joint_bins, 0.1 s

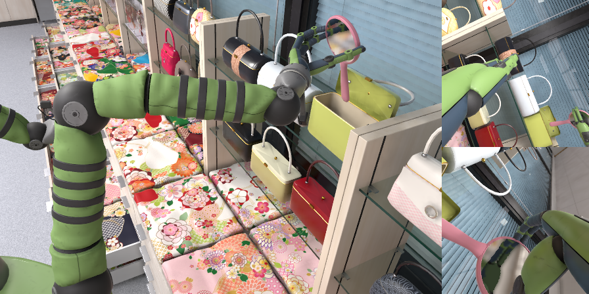R joints -55 31 -124 96 129 65 151, 573 -658 1647, 66 -67 34, 72 70 0, 108, tips 15 -22 143, 23 101 144, 6 102 144. L joints -81 13 -47 138 159 51 -73, 450 -140 1425, 5 -99 16, -100 -4 7, 31, tips 63 -122 85, 27 -162 112, 4 -174 119. Torso joints 588. Camera -285 -681 1935, 77 28 -58, 34 -94 0

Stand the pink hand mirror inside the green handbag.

128 128 128 128 128 128 128 202 128 128 128 128 128 128 128 128 128 128 128 128 128 128 128 128 68 128 128 128 128 128 128 128 128 128 128
